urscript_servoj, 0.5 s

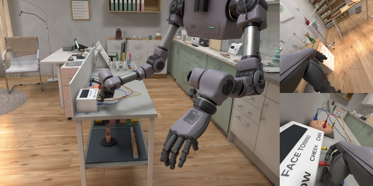R joints 18 6 61 -27 -94 136, 454 -434 32, 19 -10 -98, -67 -74 -5, 9, tips 16 29 109, 22 64 110, 5 43 73, -11 40 66, -27 37 59. L joints 22 23 85 23 -71 -2, 592 425 184, 0 0 -100, -100 0 0, 96, tips 15 12 123, 26 -105 124, 5 -106 125, -16 -106 122, -40 -102 103. Torso joints 574. Base. Camera 997 824 559, -52 -79 -33, -84 55 1
servoj([0.3191, 0.0986, 1.0579, -0.4730, -1.6397, 2.3761]) # right
rq_move(230) # right
set_thumb([0.016, 0.029, 0.109]) # right
set_index([0.022, 0.064, 0.110]) # right
set_middle([0.005, 0.043, 0.073]) # right
set_ring([-0.011, 0.040, 0.066]) # right
set_little([-0.027, 0.037, 0.059]) # right
servoj([0.3843, 0.3965, 1.4890, 0.4060, -1.2332, -0.0320]) # left
rq_move(0) # left
set_thumb([0.015, 0.012, 0.123]) # left
set_index([0.026, -0.105, 0.124]) # left
set_middle([0.005, -0.106, 0.125]) # left
set_ring([-0.016, -0.106, 0.122]) # left
set_little([-0.040, -0.102, 0.103]) # left
set_torso([0.574])
set_base([0.000, 0.000, 0.0000])

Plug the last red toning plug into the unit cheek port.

servoj([0.2898, 0.0942, 1.1727, -0.4735, -1.7095, 2.3344]) # right
rq_move(233) # right
set_thumb([0.015, 0.029, 0.109]) # right
set_index([0.022, 0.063, 0.110]) # right
set_middle([0.005, 0.043, 0.074]) # right
set_ring([-0.012, 0.040, 0.066]) # right
set_little([-0.027, 0.037, 0.060]) # right
set_base([0.000, 0.000, 0.0002])
